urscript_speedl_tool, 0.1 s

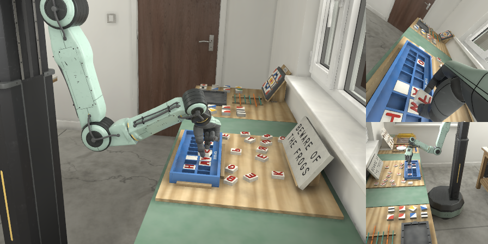R 101 525 1189, 9 99 5, 40 -9 91, 16, tips 20 31 148, 20 79 150, 8 53 76, -14 50 68. Base. Camera 614, 1 33 94, 100 -3 0

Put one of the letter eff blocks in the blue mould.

speedl(in_tool([0.173, 0.154, 0.062, -0.14, 0.03, -0.74]), a=5)
rq_move(251)
set_thumb([0.000, 0.000, 0.000])
set_index([0.000, 0.000, 0.000])
set_middle([0.000, 0.000, 0.000])
set_ring([0.000, 0.000, 0.000])
set_base([0.000, 0.000, 0.00])
